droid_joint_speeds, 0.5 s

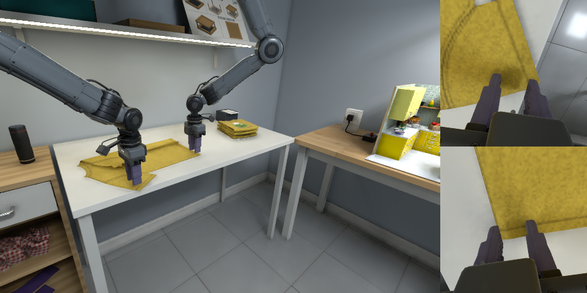R joints -23 30 -46 95 -5 -58 -38, 117 -171 32, 0 0 -100, 100 9 0, 31. L joints -15 36 -77 95 13 -56 -16, 10 141 32, 0 0 -100, -100 -9 0, 31. Torso joints 786. Base. Camera -649 332 417, 70 -60 -38, -64 -77 5

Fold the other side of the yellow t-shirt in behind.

[0.03, -0.03, -0.03, -0.09, 0.03, 0.06, -0.01, 0.67, 0.00, -0.04, 0.00, -0.09, -0.01, 0.05, 0.01, 0.67, 0.000, 0.000, 0.000, 0.000]
